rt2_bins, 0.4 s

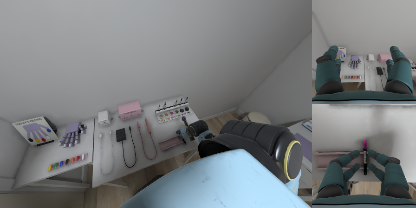R 275 -356 863, 32 -6 -95, -21 -98 -1, 16, tips 19 -16 131, 19 16 131, -19 17 131, -19 -17 131. L 436 317 1331, 88 -31 -37, -27 -95 14, 112, tips 19 66 131, 19 -66 131, -19 -66 131, -19 66 131. Base. Head -33 50. Camera 116 -41 1536, 54 -35 -76, -54 -84 0

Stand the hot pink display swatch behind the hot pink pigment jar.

0 131 126 117 135 166 130 218 128 128 128 128 128 128 128 128 128 128 128 128 128 128 128 128 128 128 0 128 128 128 128 128 128 128 128 128 128 128 128 128 128 128 128 128
